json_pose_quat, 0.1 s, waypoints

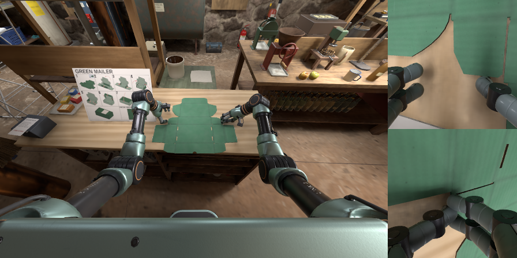R 643 -183 876, 20 55 -81, -12 84 53, 0, tips 0 -4 143, 12 3 146, -12 3 146. L 676 171 889, 36 -26 -90, -93 1 -38, 54, tips 0 33 145, 12 -38 147, -12 -38 147. Base. Head 0 53. Camera 126 -1 1485, 60 0 -80, 0 -100 0
{"right": {"position": [0.643, -0.183, 0.876], "rotation": [0.115, -0.031, 0.951, 0.284], "gripper": 0.000, "thumb": [0.000, -0.004, 0.143], "index": [0.012, 0.003, 0.146], "middle": [-0.012, 0.003, 0.146]}, "left": {"position": [0.676, 0.171, 0.889], "rotation": [0.043, -0.667, 0.709, -0.225], "gripper": 0.054, "thumb": [0.000, 0.033, 0.145], "index": [0.012, -0.038, 0.147], "middle": [-0.012, -0.038, 0.147]}, "base": [0.000, 0.000, 0.000], "head": [0.000, 0.926]}

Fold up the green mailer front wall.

{"right": {"position": [0.638, -0.181, 0.869], "rotation": [0.109, -0.029, 0.953, 0.281], "thumb": [0.000, -0.002, 0.143], "index": [0.012, -0.002, 0.144], "middle": [-0.012, -0.002, 0.144]}, "left": {"position": [0.672, 0.172, 0.884], "rotation": [0.040, -0.665, 0.711, -0.224], "gripper": 0.061, "thumb": [0.000, 0.041, 0.146]}, "base": [0.000, -0.001, 0.000]}
